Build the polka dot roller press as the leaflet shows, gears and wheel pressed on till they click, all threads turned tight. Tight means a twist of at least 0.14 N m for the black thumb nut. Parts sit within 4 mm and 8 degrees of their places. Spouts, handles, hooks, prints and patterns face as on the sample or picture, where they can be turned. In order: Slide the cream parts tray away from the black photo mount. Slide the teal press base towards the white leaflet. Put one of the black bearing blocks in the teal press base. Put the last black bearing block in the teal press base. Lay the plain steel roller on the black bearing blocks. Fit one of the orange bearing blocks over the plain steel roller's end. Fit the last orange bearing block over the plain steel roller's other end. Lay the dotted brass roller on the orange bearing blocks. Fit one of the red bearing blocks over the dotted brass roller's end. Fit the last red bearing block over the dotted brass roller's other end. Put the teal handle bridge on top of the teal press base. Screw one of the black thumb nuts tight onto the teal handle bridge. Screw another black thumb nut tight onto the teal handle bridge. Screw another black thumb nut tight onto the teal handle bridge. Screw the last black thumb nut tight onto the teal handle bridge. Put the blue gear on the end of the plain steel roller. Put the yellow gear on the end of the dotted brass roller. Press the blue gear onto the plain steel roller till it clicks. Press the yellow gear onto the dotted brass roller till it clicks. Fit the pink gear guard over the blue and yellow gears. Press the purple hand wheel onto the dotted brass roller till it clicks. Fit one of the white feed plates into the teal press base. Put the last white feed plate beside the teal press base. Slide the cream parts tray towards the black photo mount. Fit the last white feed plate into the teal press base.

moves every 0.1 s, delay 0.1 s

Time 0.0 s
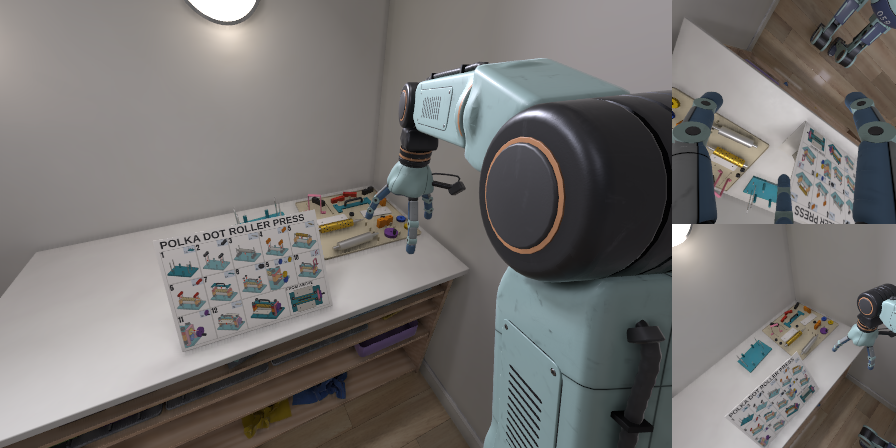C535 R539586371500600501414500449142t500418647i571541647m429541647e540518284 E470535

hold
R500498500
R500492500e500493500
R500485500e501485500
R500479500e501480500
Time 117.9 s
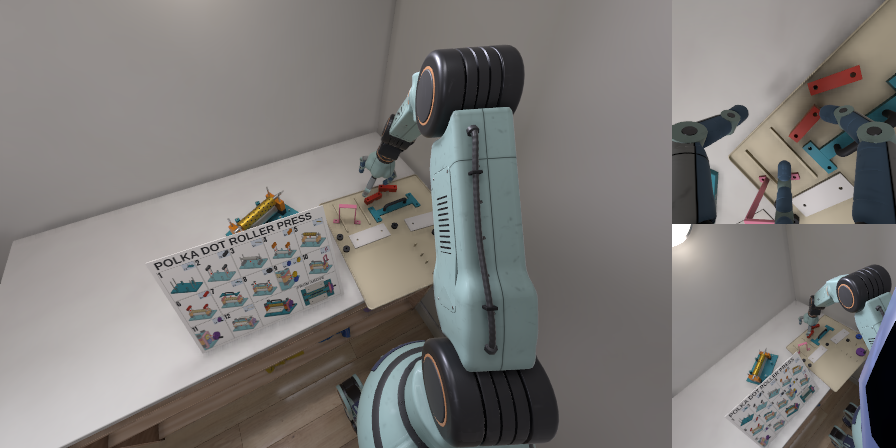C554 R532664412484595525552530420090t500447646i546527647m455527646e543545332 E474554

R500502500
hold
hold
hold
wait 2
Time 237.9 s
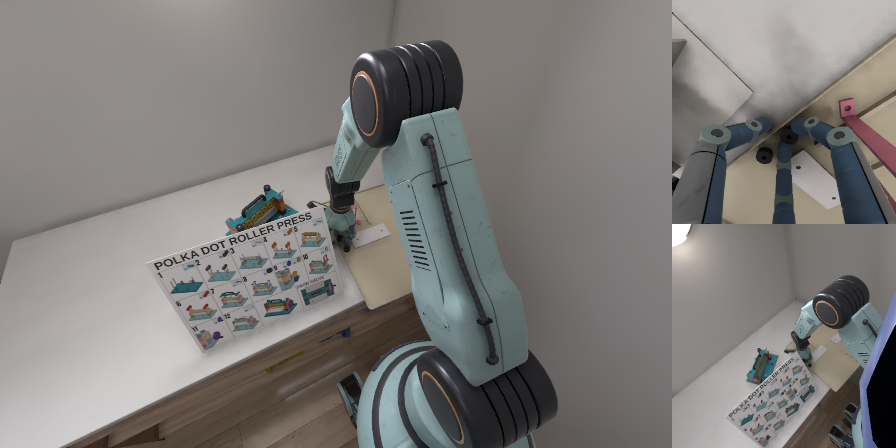C554 R503678364496600496576505565027t500474647i517509647m483510648e521540324 E474554

R500493500
R500493500
R500494500
hold
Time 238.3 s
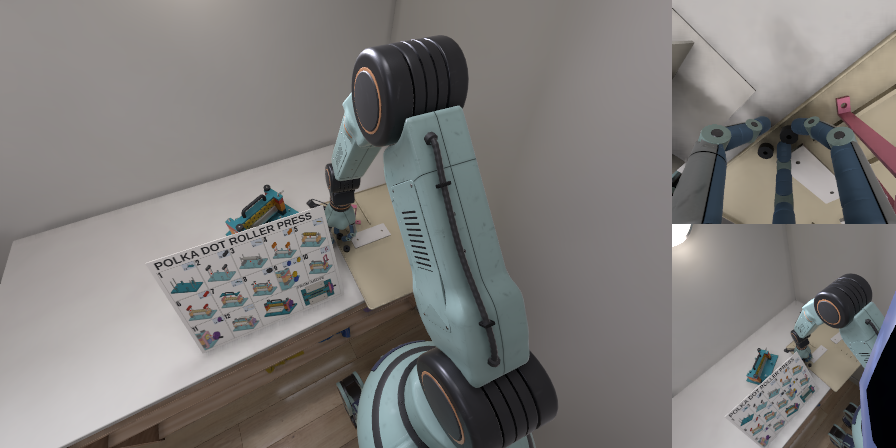C554 R503675364496600496576505565027t500474647i517509647m483510648e522539323 E474554

hold
hold
hold
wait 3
R500496500
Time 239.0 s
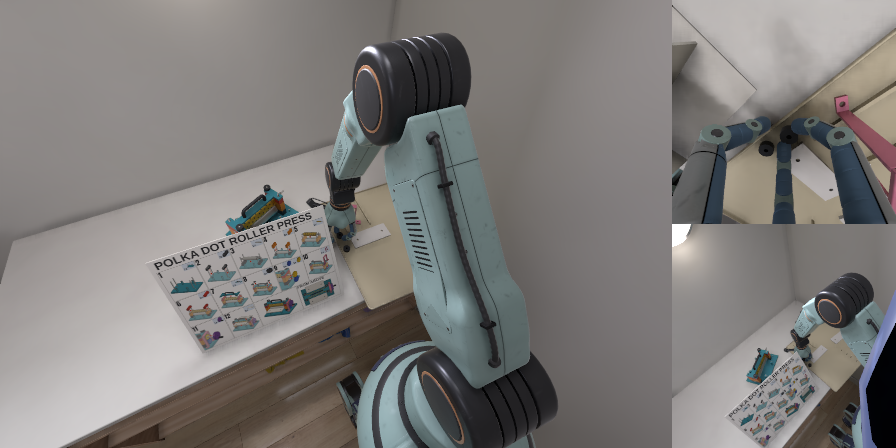C554 R503674364496600496576505565027t500474647i517509647m483510648e522538323 E474554

R499491501500501501500
R494482503500505501500
R488473506499508500500
R478465512499512499500
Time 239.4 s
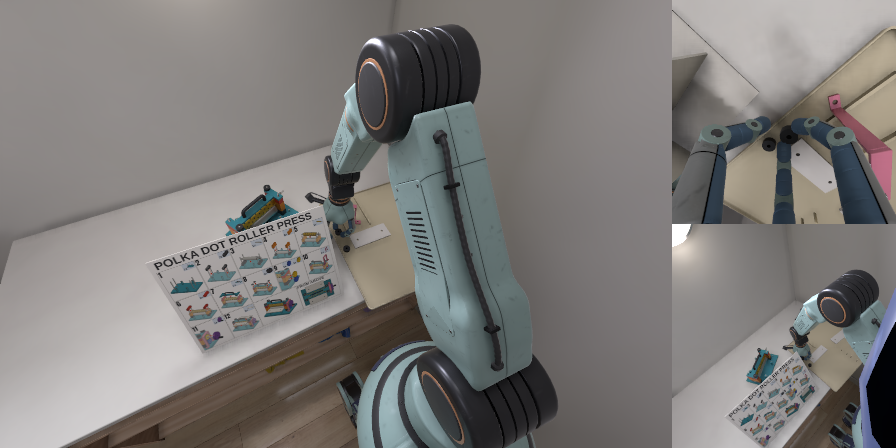C554 R500667365495600496580506560027t500474647i517509647m483510648e522535319 E474554

R469460517499516500500
R462462521499518500500
R456466524499519500500
R452472525499520500500
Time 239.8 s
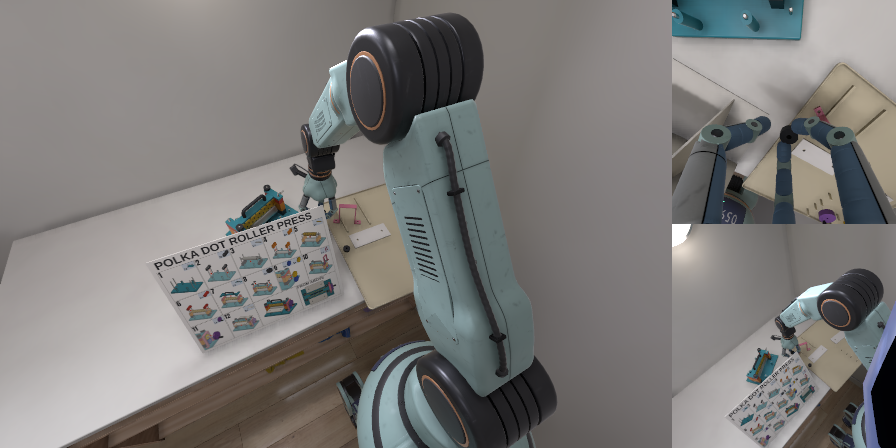C554 R484650374495600496593506537027t500474647i517509647m483510648e518533316 E474554

R450477526499521500500
R449485527498522500500
R451494527498522500500
R459504523499520501500
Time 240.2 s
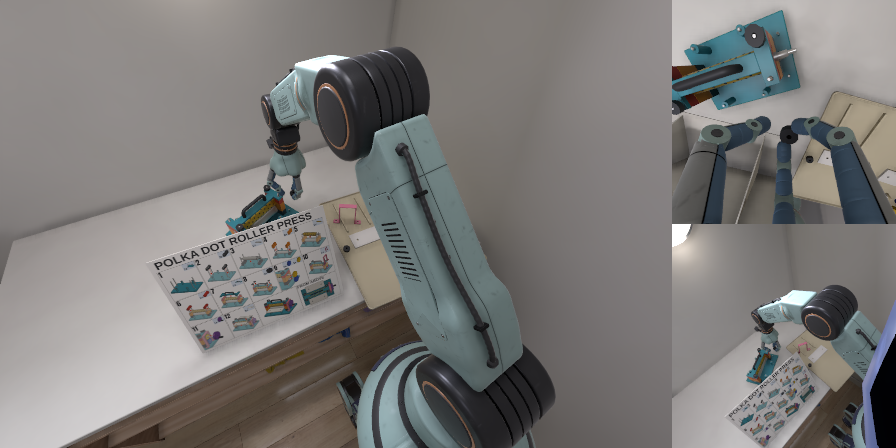C554 R462643385494600495600506505027t500474647i517509647m483510648e508545322 E474554

R468510517500517501500
R481511510500511500500
R491509505500506500500
R497505502
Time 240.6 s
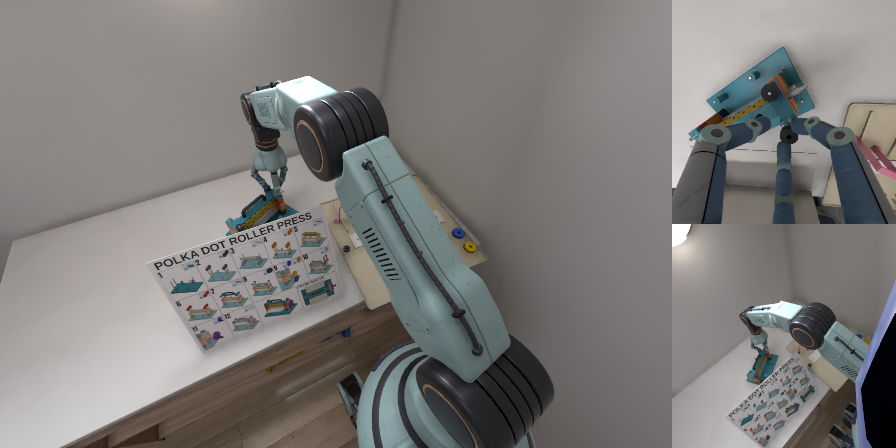C554 R452648391493600495599506486027t500474647i517509647m483510648e503556326 E474554

hold
hold
R501500500500500501500
hold
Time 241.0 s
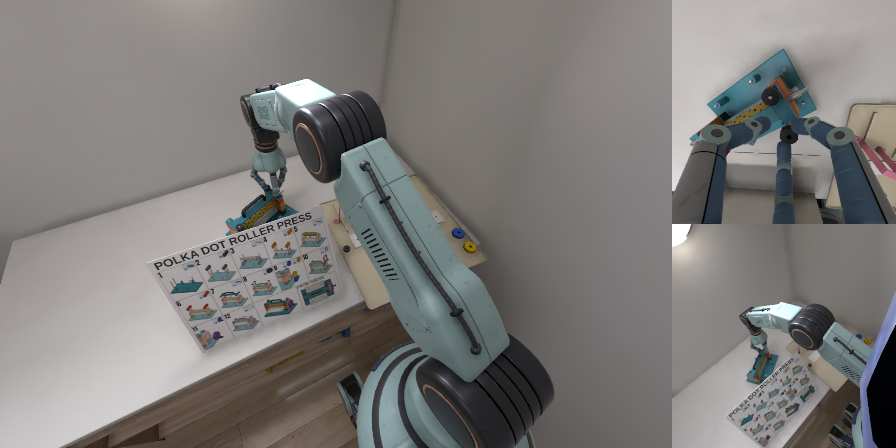C554 R452648391492600495599507486027t500474647i517509647m483510648e503556326 E474554

hold
hold
R500501501
R500503501
R500504500
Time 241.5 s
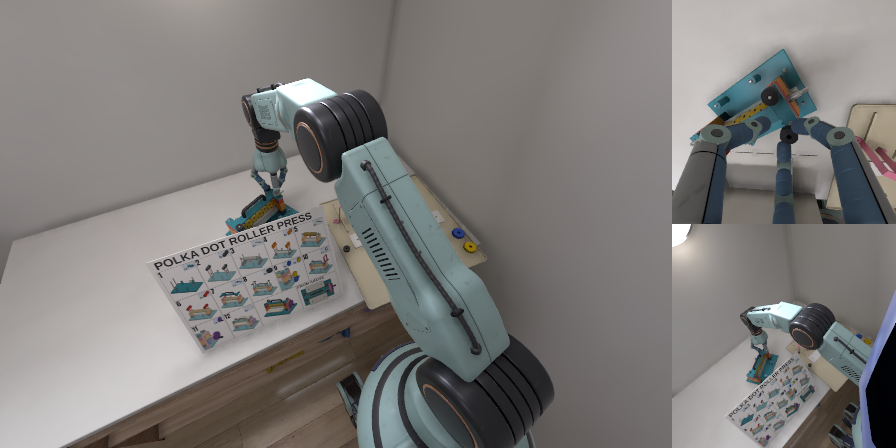C554 R452648391492600495599507486027t500474647i517509647m483510648e503556326 E474554

R500504500
R500504500
R501505500
R501505500
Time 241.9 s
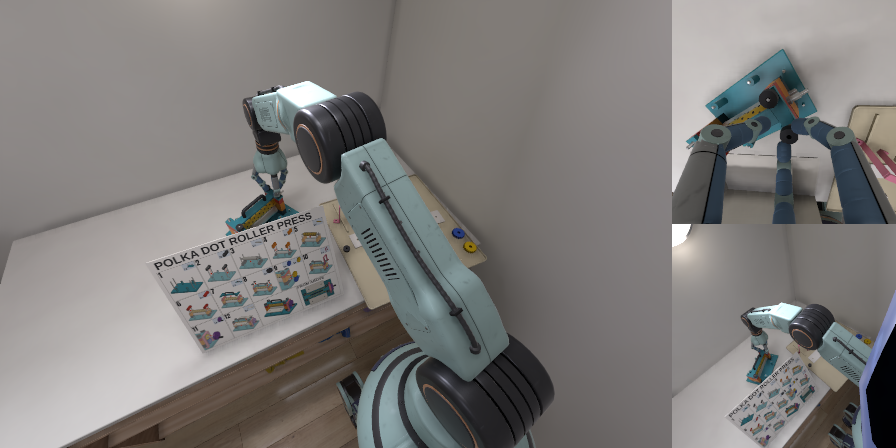C554 R452650391492600495599507486027t500474647i517509647m483510648e503557327 E474554

R500506500
R499505500
R500504500
hold
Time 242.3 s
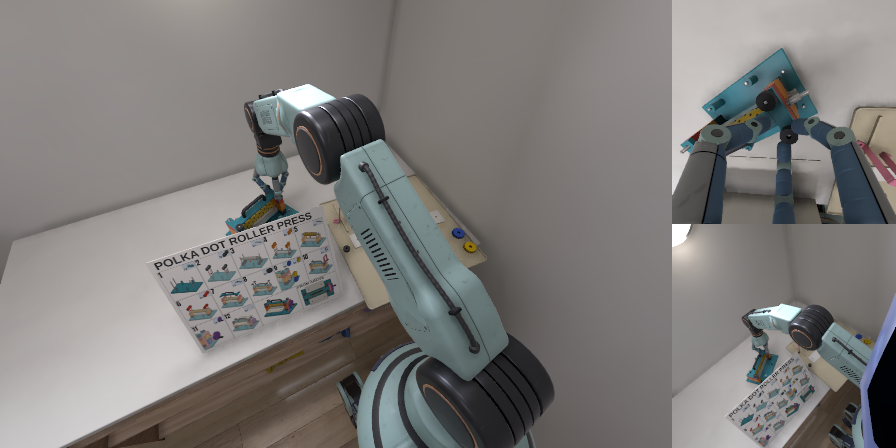C554 R452652391492600495599507486027t500474647i516509647m483510648e502558327 E474554

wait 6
Ri500501500m500500499
Ri499500500m501500500
Ri501501500m499501500
Rt500503500
R500500500500498500500
R500497500500496500500
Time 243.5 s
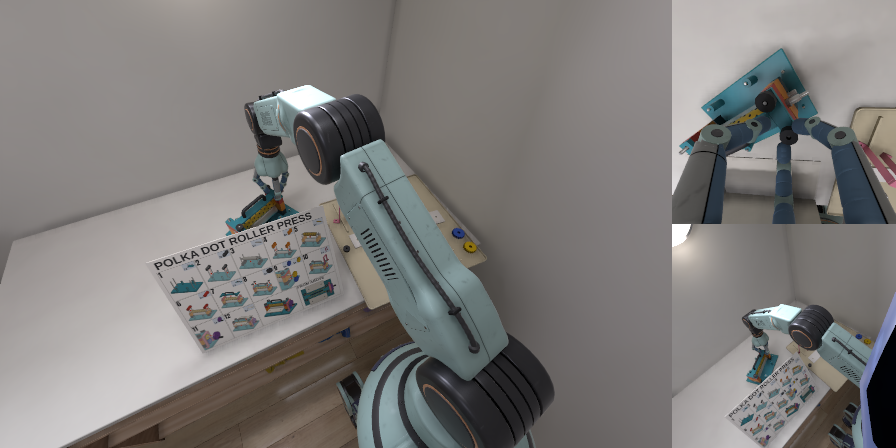C554 R452652391492600495599507487028t500476647i517510647m481511648e502558327 E474554

R500493500501491500500m501500500
R500490500502482501500
R500488500503471501500i503502500m498501500
R500487500504462502500m498501499
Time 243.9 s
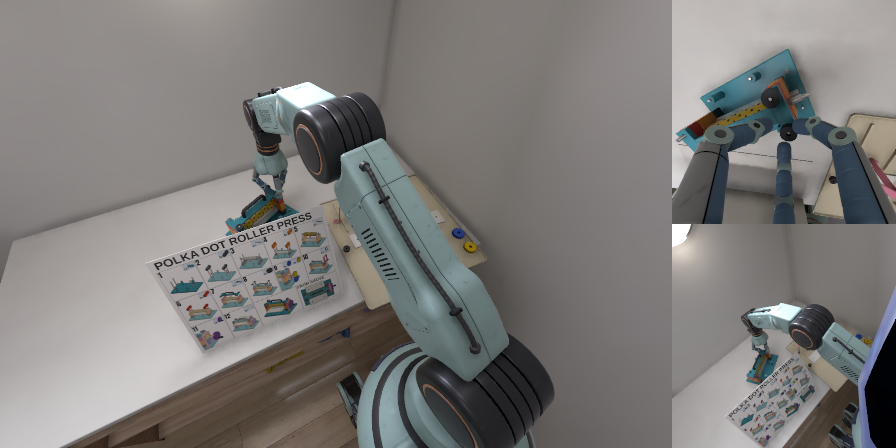C554 R452649391493600496599508514028t500477647i518510647m481511648e503556326 E474554

R500489499505456502500i502501500
R501492499505454502500
R501493500504452501500
R501494500504452501500
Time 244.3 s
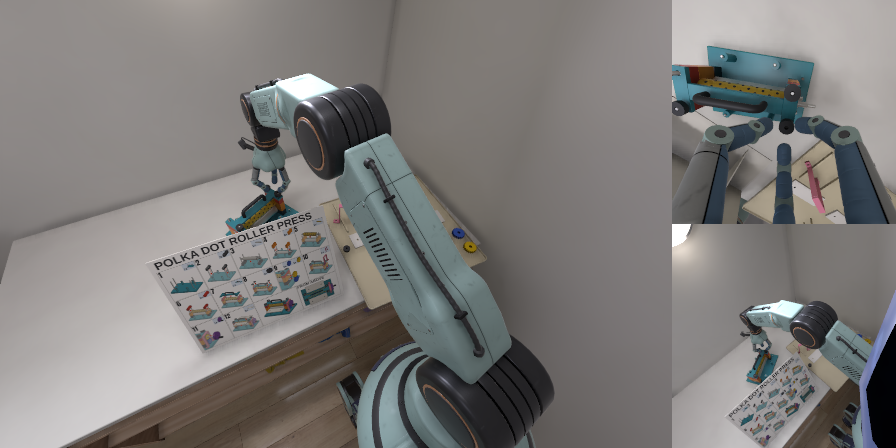C554 R452645391492600498573507568030t500477647i520511647m480512647e504552325 E474554

R500496500504452501500
R500497500504452500500
R500497500504453500500
R501497499504452500500
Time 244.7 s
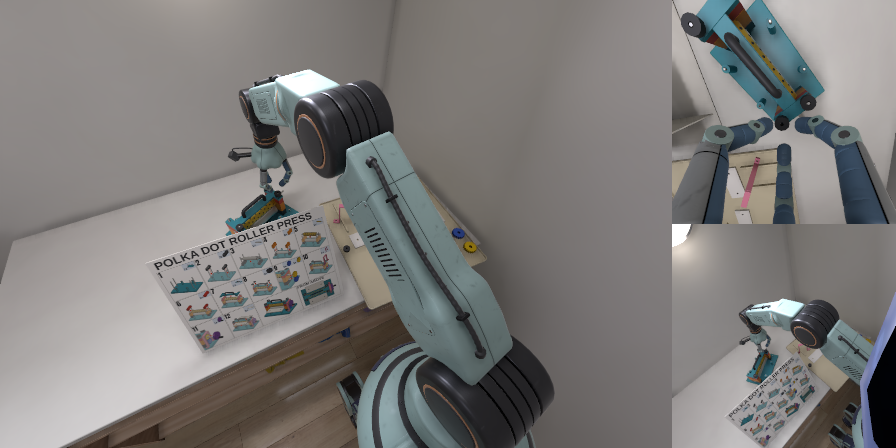C554 R453643391493600499509502600030t500477647i520511647m480512647e504551324 E474554

R501498499503452500500
R501499500503452500500
R500501500503452500500
R500501500503452500500
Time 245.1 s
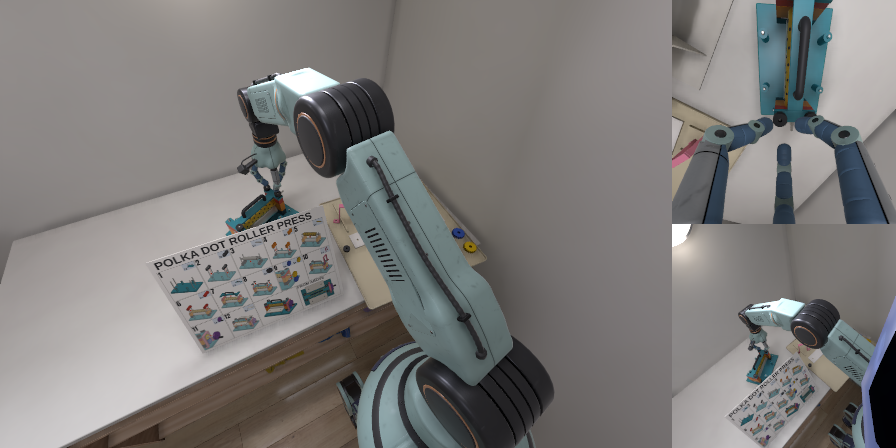C554 R453642390494600500433496574030t500477647i520511647m480512647e504551323 E474554

R501501500503452499500
R501501500503452499500
R500502499503452500500
R500502499502452499500
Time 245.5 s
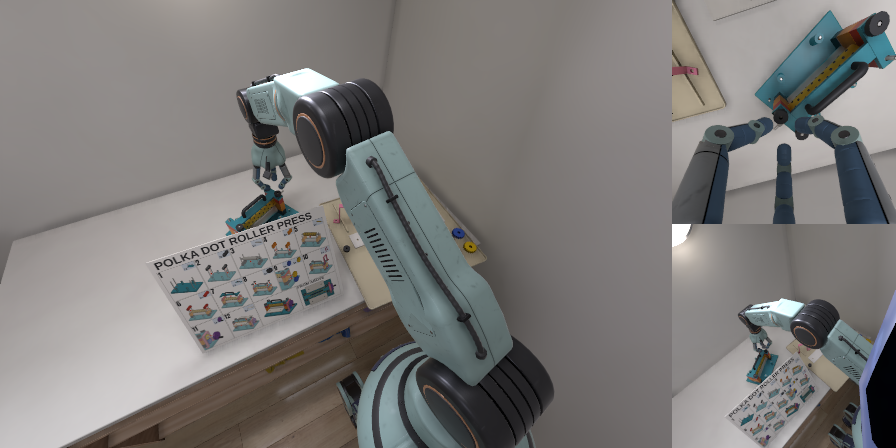C554 R453643390495600500401495510030t500477647i520511647m480512647e504551323 E474554

R500502500502452499500
R500504500502452499500
R501504500502452499500
R501505499502453499500
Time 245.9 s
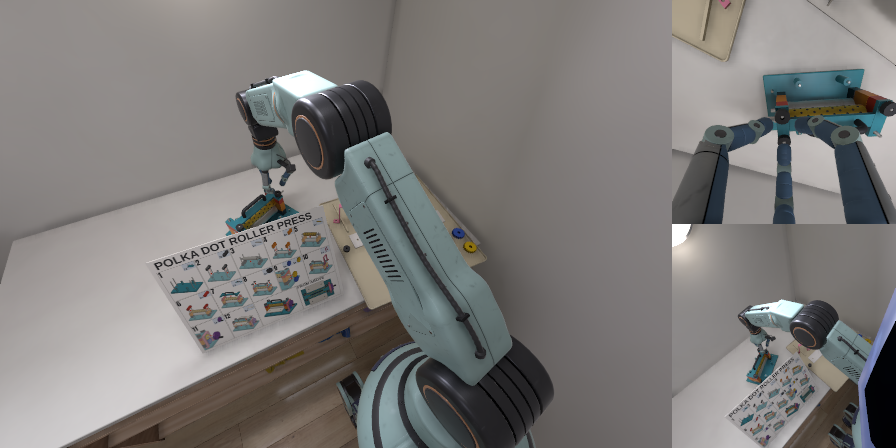C554 R454644390497600500419497441030t500477647i520511647m480512647e503552324 E474554

R500506499501452499500
R500507500501452499500
R500508500501452499500
R500509499501452499500
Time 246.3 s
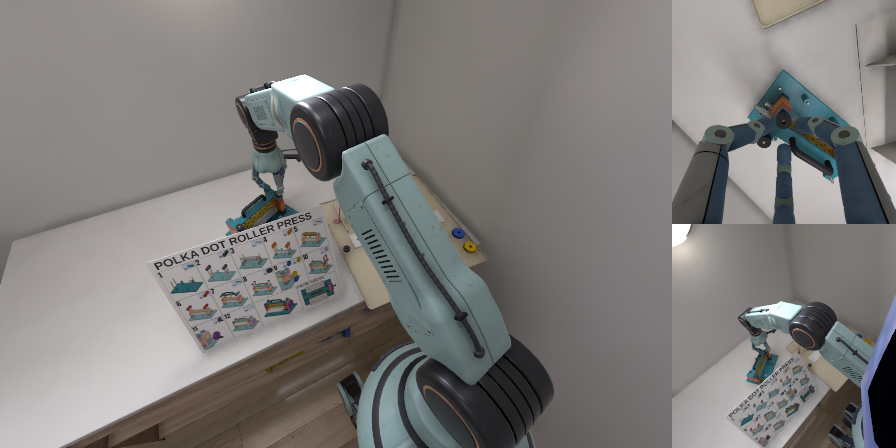C554 R454647390498600500471500404030t500477647i520511647m480512647e502553324 E474554

R500510500500457499500
R500511500500463499500
R500510500500473499500
R500507500500484499500
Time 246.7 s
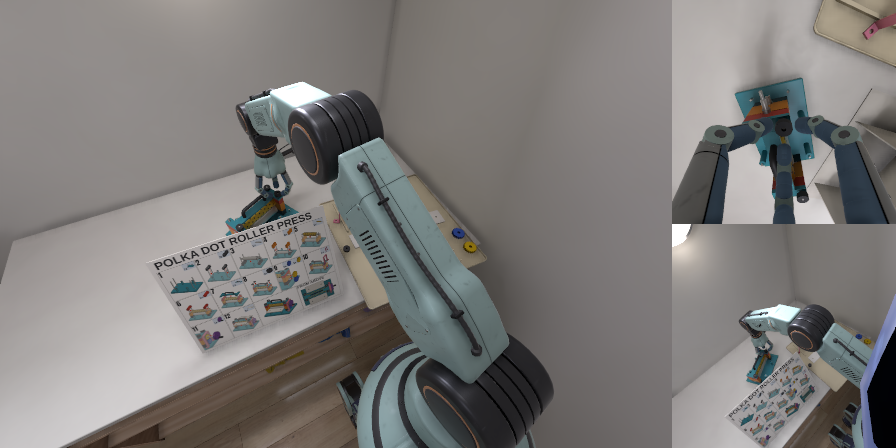C554 R454651390500600500531500405030t500477647i520511647m480512647e501556325 E474554

R500504500500492500500
R500501500500497500500
hold
hold
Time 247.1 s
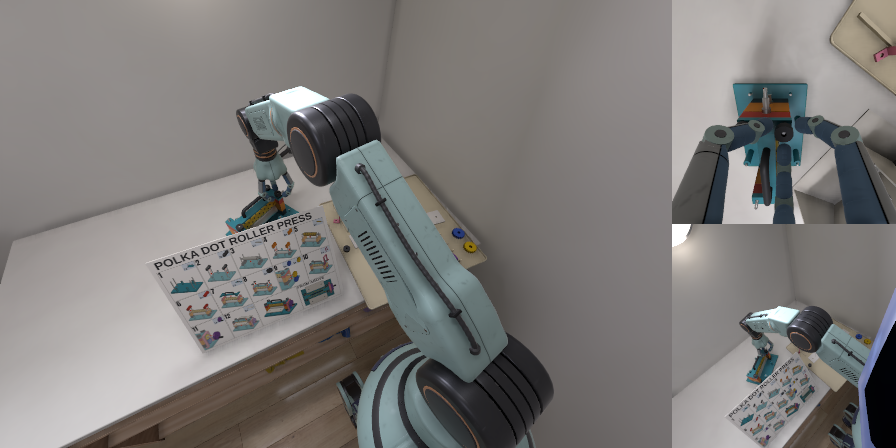C554 R454653390501600500541500409030t500477647i520511647m480512647e501557325 E474554

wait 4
Rt500502500i496498499m503498499
R500500500500501501500t500506498i492496497m508495497
R496500500t500502499i497498499m503498499
R493500499t500500501i501501501m499500501
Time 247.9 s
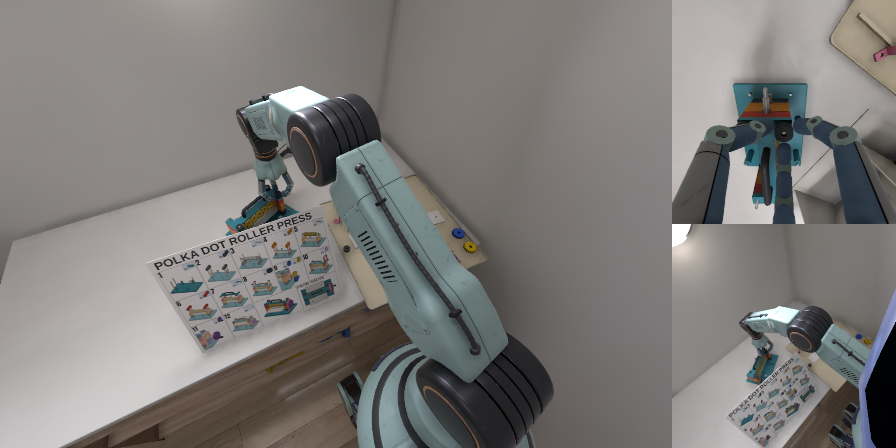C554 R454653390500600500540500408021t500481646i516510646m484509645e501557325 E474554

R495500495i502501501
R500500491t500499501
R507500493i497499499
R512500499
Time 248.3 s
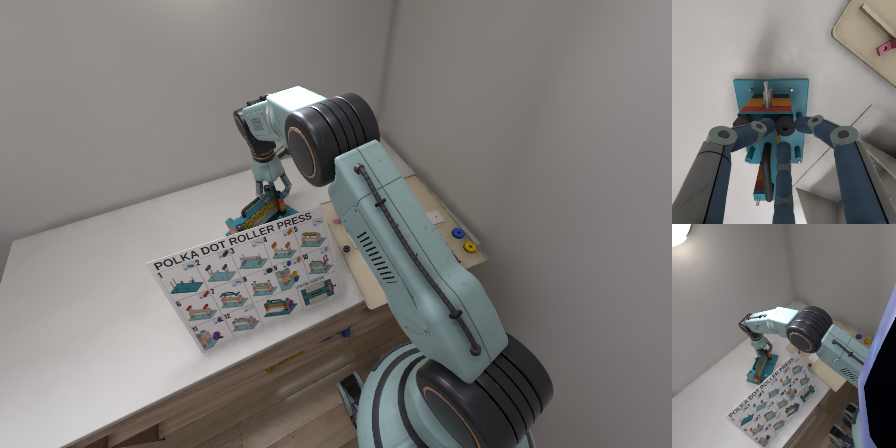C554 R453653387500600500540500408028t500477648i519511647m482510647e501554324 E474554

R512501505
R509501509t500505498
R502500511t500506498
R495500511
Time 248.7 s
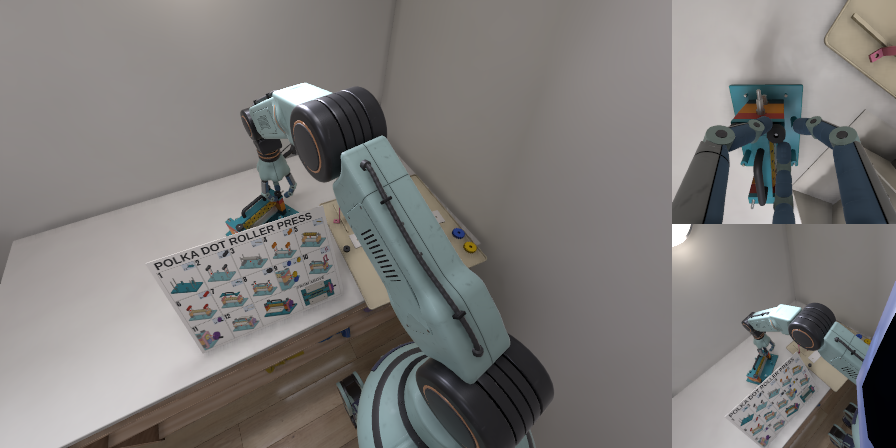C554 R456653390500600500540500408026t500478647i518510647m482511647e502556326 E474554

R490500507t500501500
R488500502t500499500m502496499
R490501496m503495498
R493500490m502498499
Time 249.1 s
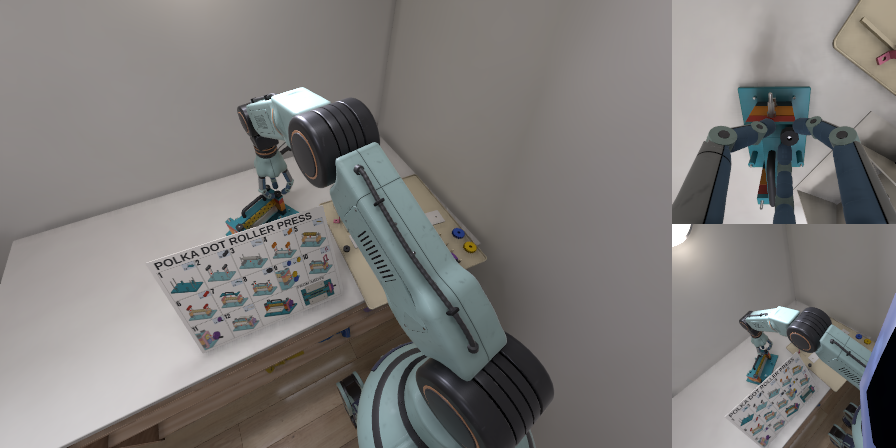C554 R452653392500600500540500408027t500480646i520510647m481511647e500559326 E474554

R498500487m501500500
R503501488m500501500
R508501493i493500498
R512500499i497500499
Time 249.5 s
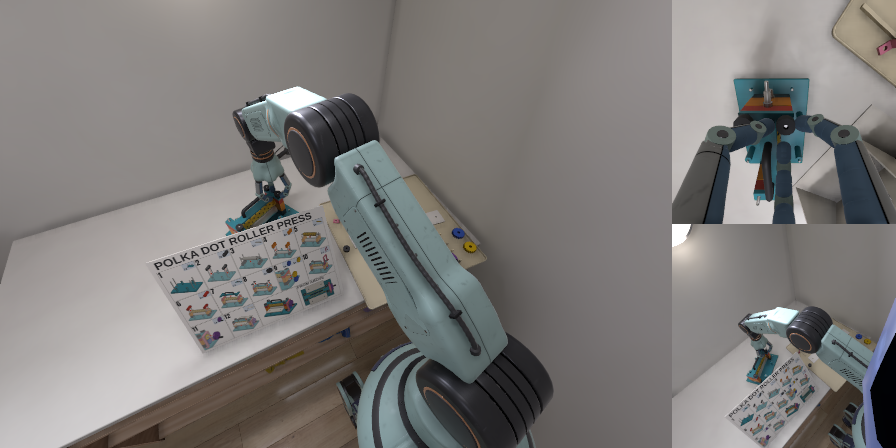C554 R453653388500600500540500408026t500478647i519510647m482510646e501554324 E474554

R512500505i499500500
R510500509t500505499i501500501
R502500511t500506499
R495500511i501500500
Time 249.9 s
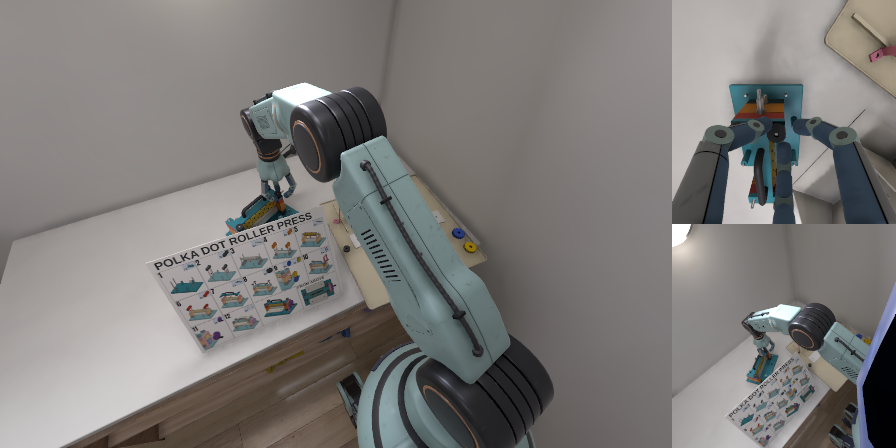C554 R456653390500600500540500408026t500479647i518511647m482511646e502556326 E474554

R490501507t500500499m500498500
R488500502t500499500m501495500
R490501496m502495499
R493500491
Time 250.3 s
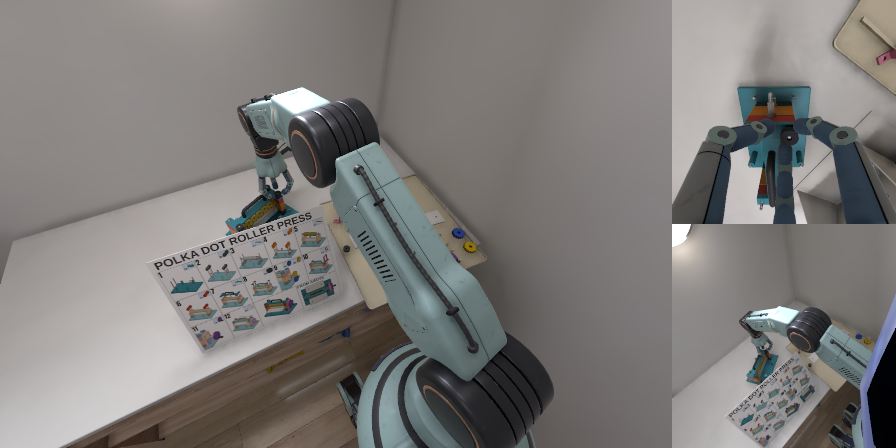C554 R452653392500600500540500408027t500479646i521511647m482510647e500559326 E474554

R498500488i496500499m501500500
R503500488i493500499m500501500
R509500492i493500498
R512500498
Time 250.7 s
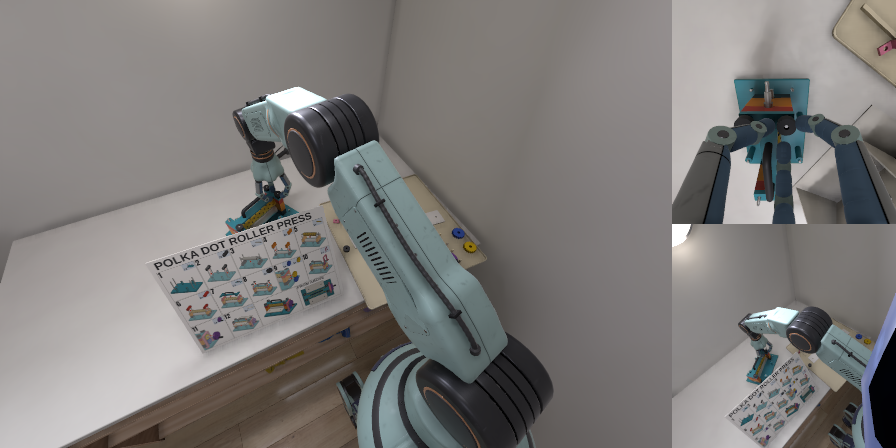C554 R453653388500600500540500408026t500478647i519511647m482510647e501554324 E474554

R512501505i499500500
R509501509t500505498i501500500
R502500511t500506498i501500501
R495500511
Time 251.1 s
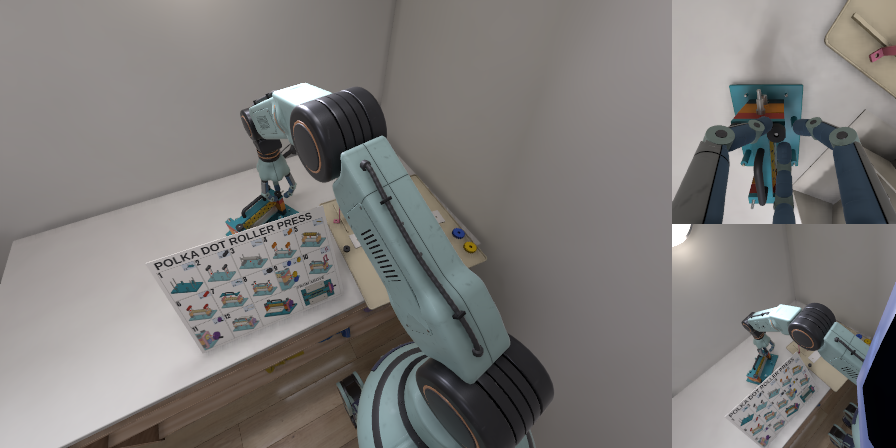C554 R456653390500600500540500408026t500478647i517511646m482511647e502556326 E474554

R490500507t500501500m500498500
R488500502t500499500
R490501496m502495499
R493500490m501498499
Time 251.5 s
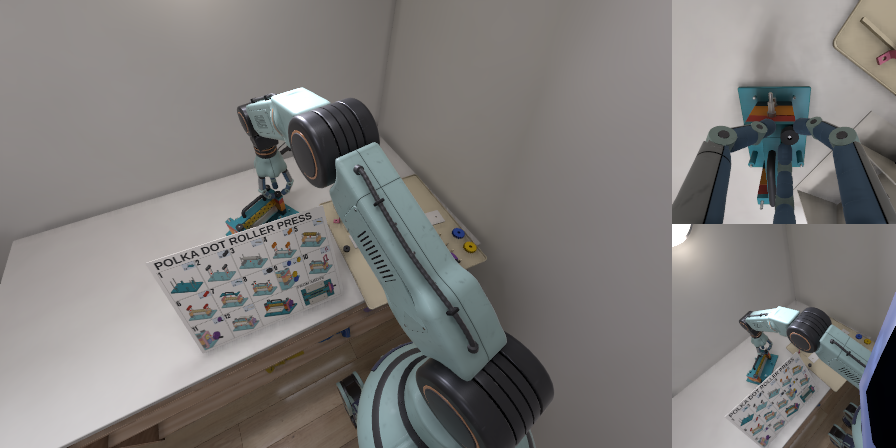C554 R452653392500600500540500408027t500480646i520511648m481511647e500559326 E474554

R498500488i496499499m501500500
R504501488i493500498
R509501493i493499497
R512500499i496500499
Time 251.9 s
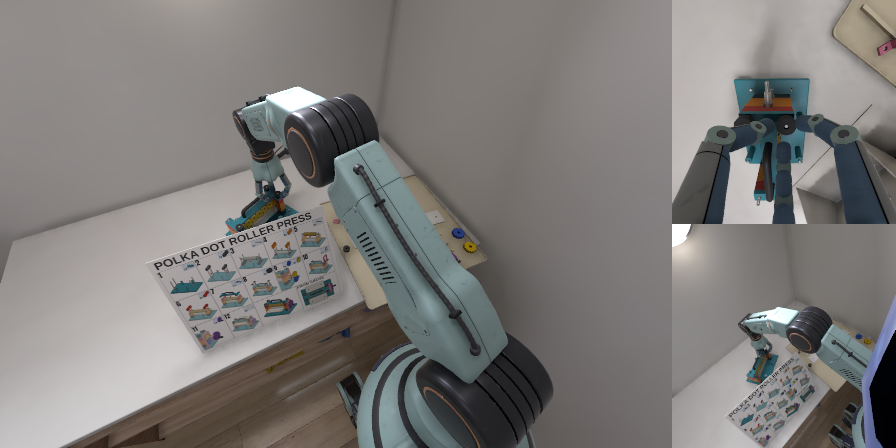C554 R453653388500600500540500408027t500478647i519511647m482510647e501554324 E474554

R512500505t500503500i499500500
R509500509t500505499i501500501
R502500511t500506499
R495500511t500503499
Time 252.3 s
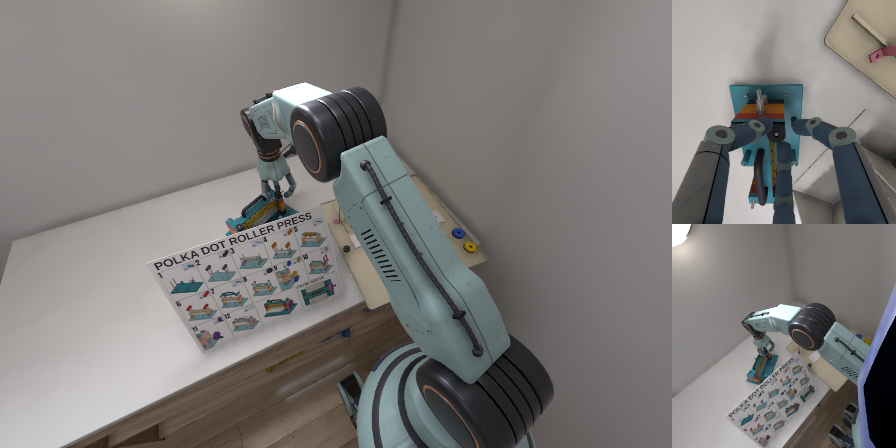C554 R456653391500600500540500408026t500480647i517510647m482513647e502556326 E474554

R490501507t500500499m500498499
R488501502t500499500m502495499
R492501496m502494499
R498499491m501498499
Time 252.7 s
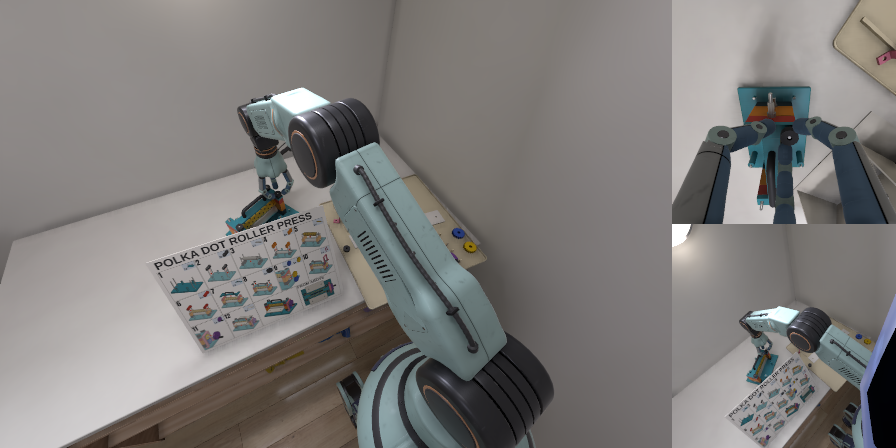C554 R453653392500600500540500408026t500480646i519511647m482511647e500559326 E474554

R502499492
R505500497i496501499m500501500
hold
hold
